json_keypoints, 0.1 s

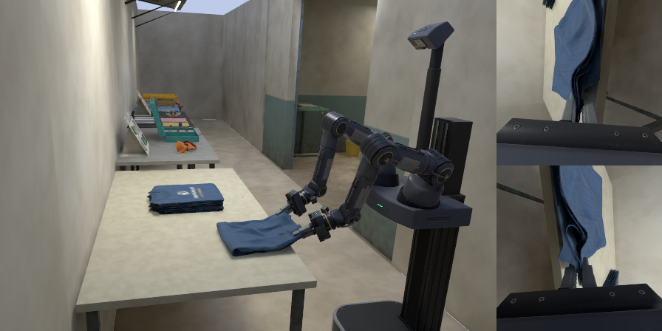R 577 -84 51, 86 24 -45, 47 1 88, 8. L 568 134 50, 87 -17 -46, -47 -2 -88, 9. Base. Camera 1069 1489 706, -21 -94 -26, -98 20 4
{"right": {"points": [474.1, -112.6, 105.8, 570.4, -83.7, 38.8, 583.6, -83.4, 63.8]}, "left": {"points": [463.2, 154.5, 105.0, 561.2, 133.4, 37.6, 574.6, 133.8, 63.0]}, "base": [0.0, 0.0, 0.000]}

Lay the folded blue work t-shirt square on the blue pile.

{"right": {"points": [484.5, -112.1, 133.3, 573.7, -83.7, 57.2, 588.4, -83.2, 79.1]}, "left": {"points": [472.9, 155.6, 132.6, 563.8, 134.0, 56.2, 578.5, 134.6, 78.2]}}
